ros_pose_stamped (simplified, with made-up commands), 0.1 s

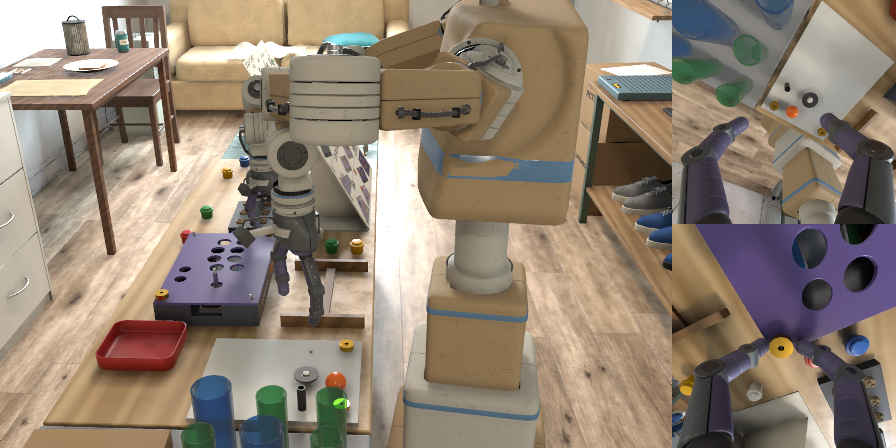R 469 -144 71, -1 0 -100, 95 -32 0, 28, tips 0 -24 146, 0 20 146. L 262 363 212, 0 0 -100, 67 -75 0, 78, tips 0 48 146, 0 -47 147. Base. Camera 19 1211 749, 19 -88 -43, -98 -20 -2
right_pose: {position: {x: 0.4690, y: -0.1444, z: 0.0709}, orientation: {x: -0.814, y: -0.581, z: 0.002, w: 0.001}}
right_gripper: {position: 0.0276}
right_thumb: {thumb_x: 0.0000, thumb_y: -0.0238, thumb_z: 0.1455}
right_index: {index_x: 0.0000, index_y: 0.0204, index_z: 0.1460}
left_pose: {position: {x: 0.2621, y: 0.3631, z: 0.2121}, orientation: {x: -0.934, y: -0.357, z: -0.001, w: 0.001}}
left_gripper: {position: 0.0777}
left_thumb: {thumb_x: 0.0000, thumb_y: 0.0475, thumb_z: 0.1463}
left_index: {index_x: 0.0000, index_y: -0.0468, index_z: 0.1466}
base: {forward: 0.0000, left: 0.0000, turn_left: 0.000}

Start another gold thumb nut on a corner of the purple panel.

right_pose: {position: {x: 0.4688, y: -0.1443, z: 0.0718}, orientation: {x: -0.814, y: -0.581, z: 0.002, w: 0.001}}
right_gripper: {position: 0.0308}
right_thumb: {thumb_x: 0.0000, thumb_y: -0.0242, thumb_z: 0.1455}
right_index: {index_x: 0.0000, index_y: 0.0236, index_z: 0.1460}
left_pose: {position: {x: 0.2620, y: 0.3632, z: 0.2121}, orientation: {x: -0.934, y: -0.357, z: -0.001, w: 0.001}}
left_gripper: {position: 0.0781}
left_thumb: {thumb_x: 0.0000, thumb_y: 0.0476, thumb_z: 0.1460}
left_index: {index_x: 0.0000, index_y: -0.0476, index_z: 0.1466}
